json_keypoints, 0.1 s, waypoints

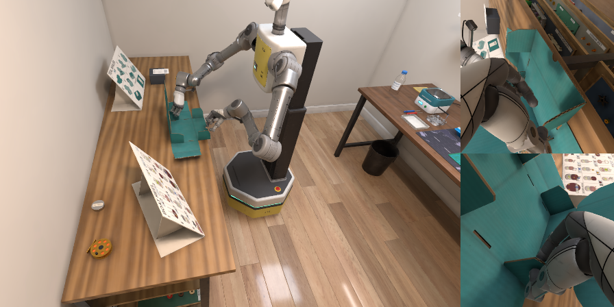R 607 -105 44, 46 1 -89, 2 100 2, 0, tips 18 41 122, 20 54 122, 7 49 68, -11 46 60. L 431 108 81, 70 22 -68, -18 98 12, 19, tips 16 -25 122, 18 -74 123, 7 -47 80, -11 -43 71. Base. Camera 660 1278 1022, -22 -69 -69, -97 25 6
{"right": {"points": [551.8, -105.4, 150.3, 607.2, -114.5, 43.8, 607.6, -94.6, 44.1], "thumb": [18.1, 40.5, 121.5], "index": [20.2, 54.3, 121.7], "middle": [7.0, 49.3, 68.0], "ring": [-10.9, 46.4, 60.0]}, "left": {"points": [347.2, 81.8, 163.2, 427.2, 126.6, 83.4, 434.4, 88.7, 78.7], "thumb": [15.6, -25.5, 121.9], "index": [17.6, -73.8, 123.4], "middle": [6.6, -47.2, 80.2], "ring": [-10.7, -43.5, 71.4]}, "base": [0.0, 0.0, 0.000]}

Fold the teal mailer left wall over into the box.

{"right": {"points": [552.0, -105.9, 142.7, 607.2, -115.1, 36.1, 607.6, -95.1, 36.5], "thumb": [20.9, 67.7, 107.6], "index": [25.2, 32.7, 105.3], "middle": [6.9, 49.2, 68.9], "ring": [-10.9, 45.5, 60.7]}, "left": {"points": [354.4, 83.5, 156.6, 434.8, 125.6, 76.3, 441.0, 92.9, 72.3], "thumb": [15.6, -29.5, 121.9], "index": [17.6, -68.8, 123.4], "middle": [6.6, -47.3, 80.7], "ring": [-10.7, -43.5, 71.5]}, "base": [0.2, -0.2, 0.000]}
